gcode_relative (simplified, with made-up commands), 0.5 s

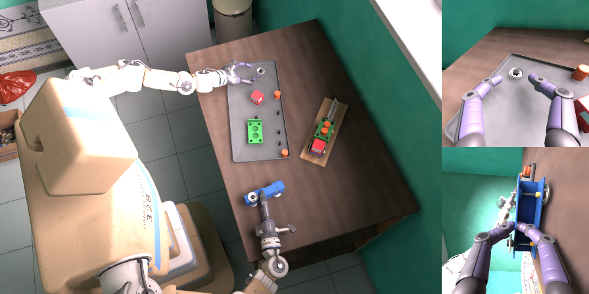R 426 -55 52, 27 96 -1, 2 -1 -100, 0, tips 0 -6 145, 0 7 146. L 610 435 35, 90 14 -41, 15 -99 0, 45, tips 0 31 146, 0 -30 147. Base. Camera 222 -399 1257, 11 42 -90, 93 -37 -6

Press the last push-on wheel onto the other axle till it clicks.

T2 G91 G1 X27.1 Y3.9 Z-18.1 A0.0 B0.0 C0.0 S35.9
T2 M100 (thumb) 0.0 -4.2 -0.8
T2 M100 (index) 0.0 5.5 0.0
